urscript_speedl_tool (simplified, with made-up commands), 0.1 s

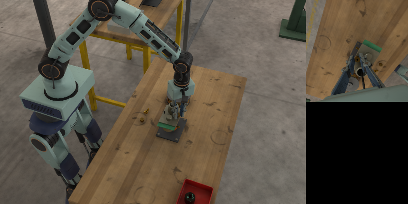R 113 1034 950, 0 100 0, -93 0 -37, 20. Base. Camera 1185, 0 71 70, 100 0 0

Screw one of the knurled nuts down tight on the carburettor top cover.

speedl(in_tool([0.000, 0.000, 0.000, 0.00, 0.00, 0.00]), a=5)
rq_move(254)
set_base([0.000, 0.000, 0.00])
